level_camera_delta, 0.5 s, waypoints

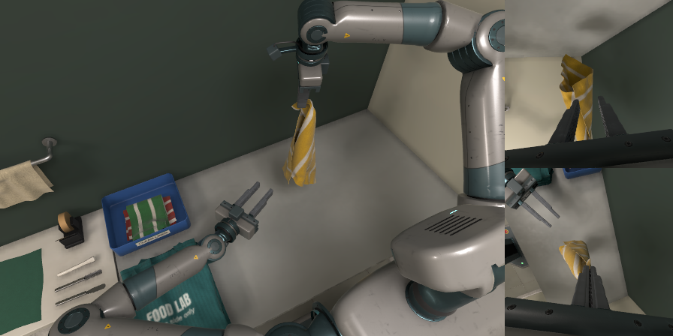R 116 557 652, 0 98 21, 0 -21 98, 2. L 5 821 539, 57 11 81, -82 1 58, 39. Base. Camera 1119, -3 79 61, 100 4 0

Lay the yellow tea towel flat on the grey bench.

R499495501499572500502 L522502526484485512497 B500500500
